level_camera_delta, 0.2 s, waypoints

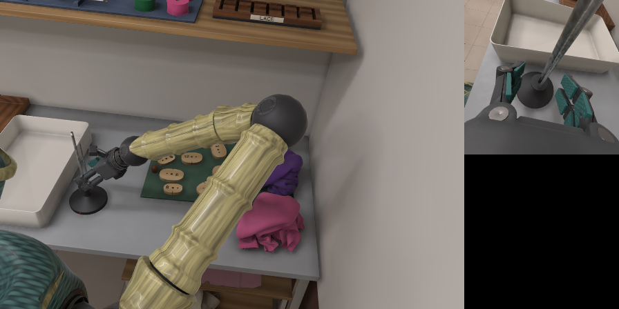R -382 922 881, -72 67 19, 27 1 96, 69. Base. Camera 1058, 5 67 74, 100 -8 0

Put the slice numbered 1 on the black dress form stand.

R546491501497500486500 B500500500
